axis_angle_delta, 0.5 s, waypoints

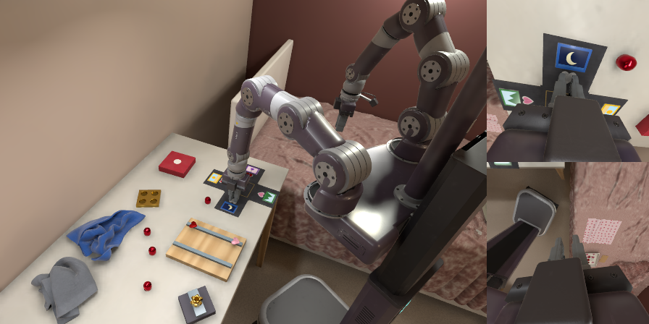R 345 -239 1036, 0 0 -100, 66 -75 0, 20. L 446 181 781, 0 0 -100, 86 51 0, 12. Base. Camera -216 736 1676, 58 -51 -63, -60 -79 9

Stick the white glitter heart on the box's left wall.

right position: 0.0 0.0 0.0
left position: -0.1 0.0 -0.9
base: 0.0 0.0 0.0
